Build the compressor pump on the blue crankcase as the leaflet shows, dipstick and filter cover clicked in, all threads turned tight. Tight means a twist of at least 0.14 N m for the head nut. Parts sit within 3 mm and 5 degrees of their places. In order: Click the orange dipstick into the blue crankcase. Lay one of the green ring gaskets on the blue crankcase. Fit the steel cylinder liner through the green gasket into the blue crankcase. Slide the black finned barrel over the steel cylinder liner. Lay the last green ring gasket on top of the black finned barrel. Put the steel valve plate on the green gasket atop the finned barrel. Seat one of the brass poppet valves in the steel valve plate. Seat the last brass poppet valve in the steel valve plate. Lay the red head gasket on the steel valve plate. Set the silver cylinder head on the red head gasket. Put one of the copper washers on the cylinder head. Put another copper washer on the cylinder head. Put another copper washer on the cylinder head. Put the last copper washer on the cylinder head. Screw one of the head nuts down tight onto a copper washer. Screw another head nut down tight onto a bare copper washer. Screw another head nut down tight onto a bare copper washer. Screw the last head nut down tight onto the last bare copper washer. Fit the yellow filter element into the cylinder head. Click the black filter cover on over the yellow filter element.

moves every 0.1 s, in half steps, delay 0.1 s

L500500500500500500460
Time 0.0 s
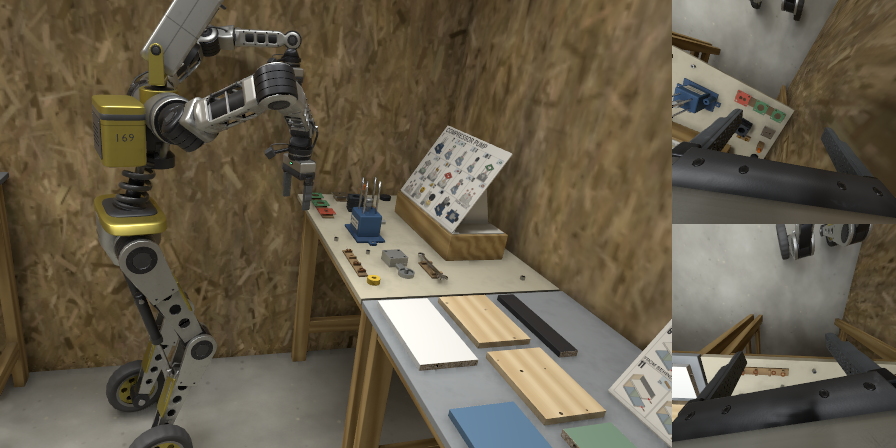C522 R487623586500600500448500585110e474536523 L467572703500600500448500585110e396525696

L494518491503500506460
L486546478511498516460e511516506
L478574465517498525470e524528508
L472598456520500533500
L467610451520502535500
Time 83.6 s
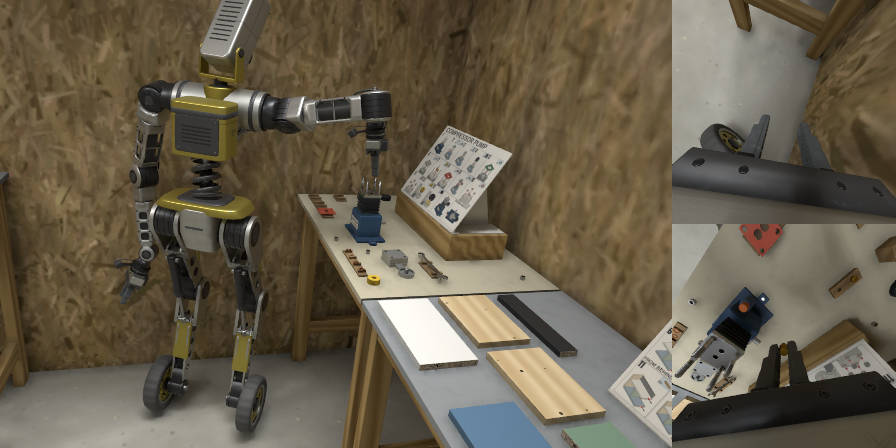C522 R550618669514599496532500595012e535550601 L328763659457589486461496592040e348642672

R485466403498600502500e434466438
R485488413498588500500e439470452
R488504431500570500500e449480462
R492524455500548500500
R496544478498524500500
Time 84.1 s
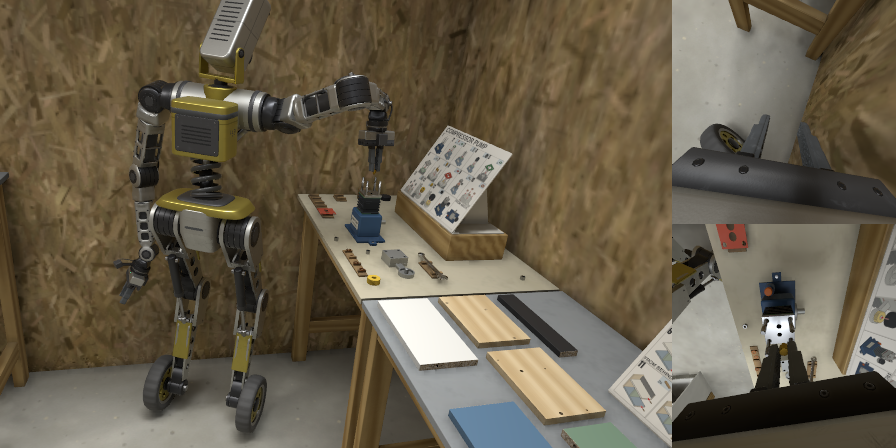C522 R546610645505599488593500538012e518542586 L328763659457589486462496592040e348642673

R501552492498508500500
R502552498
R500538500
hold
R500502500
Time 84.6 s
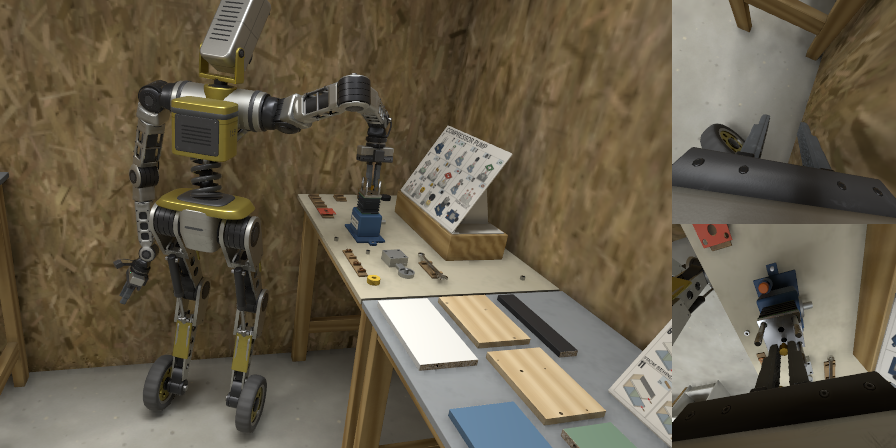C522 R546623642503599486596501527012e520542587 L328763659457589486461496592040e348642673

R500500500
hold
R500502500
R502508500
R502512500
R502512500
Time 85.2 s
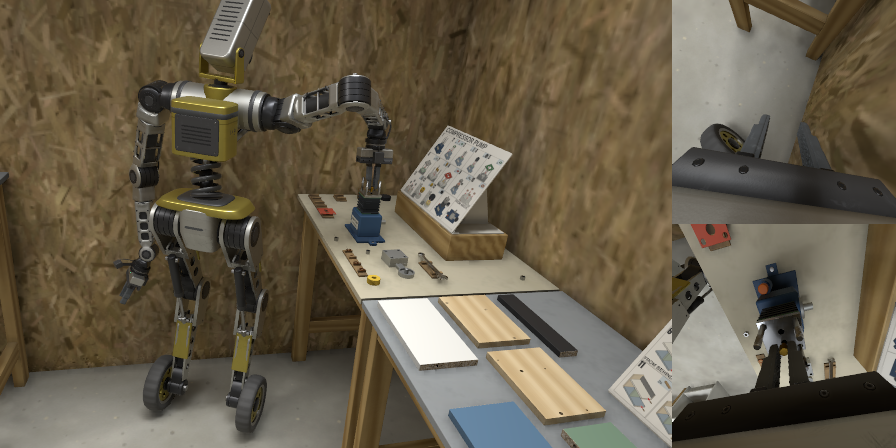C522 R546624642504599486596500527012e520543587 L328763659457589486461496592040e348642673

R500512502
R500512500
R500508500
hold
hold
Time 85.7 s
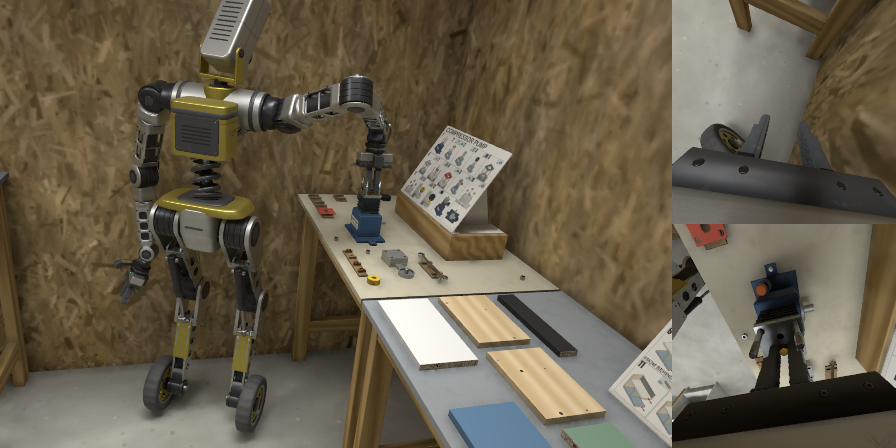C522 R546627642504599486596500527012e521543588 L328763659457589486461496592040e348642673

R500502500500500500513
hold
hold
hold
R500486500
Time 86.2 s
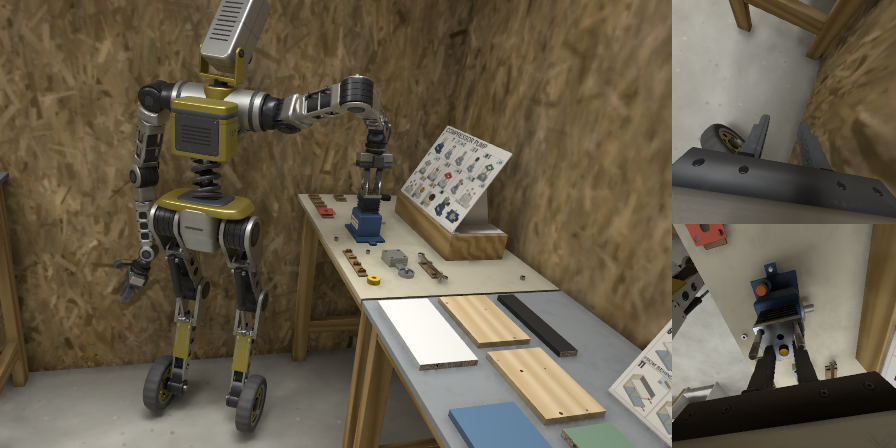C522 R546627642504599486596500527025e521543588 L328763659457589486461496592040e348642673

R500462500e488502488
R500442500e481496485
R500434500e480488489
R502440510500494500500e491492497
R503454528500484500500
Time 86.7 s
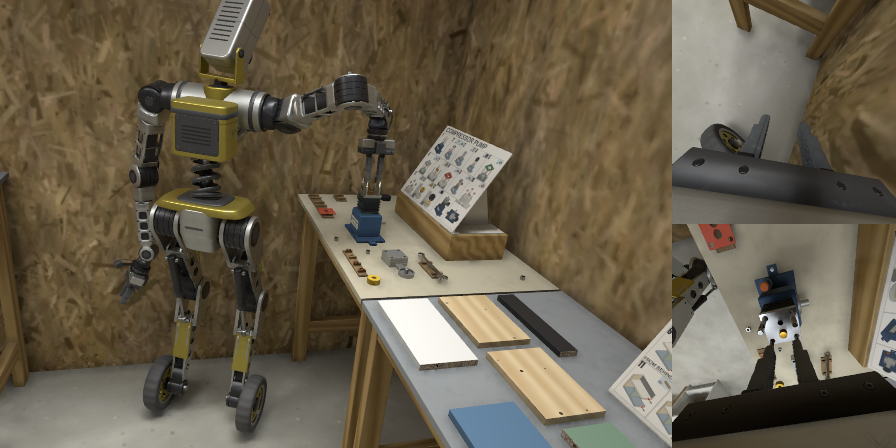C522 R546614642504599486596500528025e517542585 L328763659457589486462496592040e348642673

R506470556500468500500
R509488584500450500500
R512512601500440500500
R511540606500438500500
R510560604500438500500
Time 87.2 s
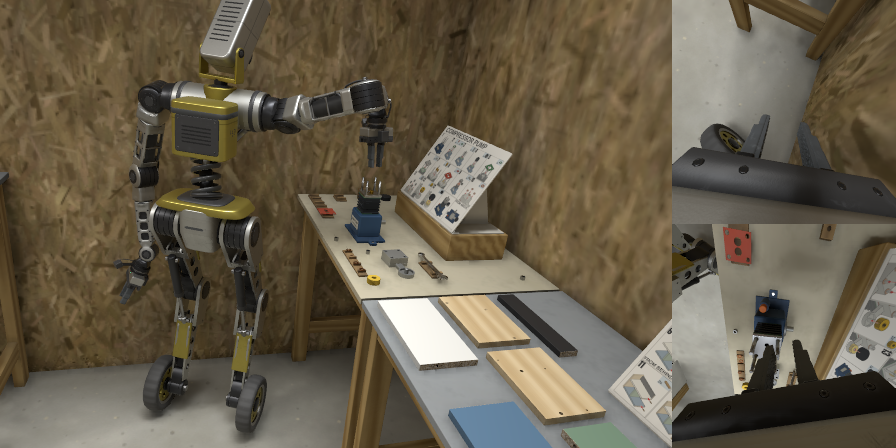C522 R548611663509599489577500564025e529545596 L328763659457589486461496592040e347642673

R510572602500440500500
R508576600500440500500
R507576598502442500500
R509576598502442500500
R510576600502442500500
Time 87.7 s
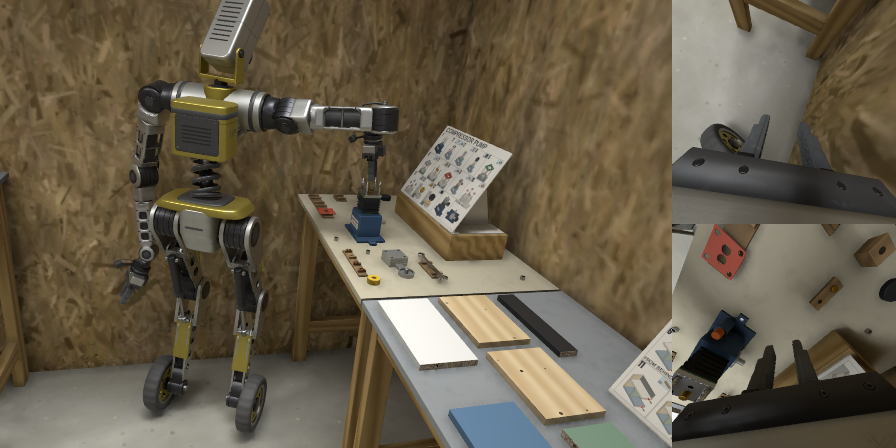C522 R551631690513599495529501596025e545563620 L328763659457589486461496592040e347642673

R509576598502442498500
R508574594502444498500e497574578
R508564580502452500500e493554564
R506546560502464500500
R504528536502478498500
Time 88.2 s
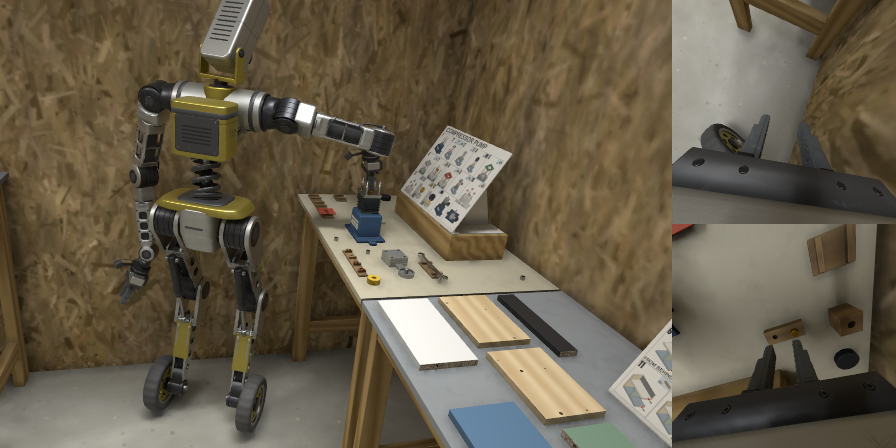C522 R553650715513599502480500598025e547584641 L328763659457589486461496592040e348642673

R503510516
hold
hold
hold
R502524498
R502544498
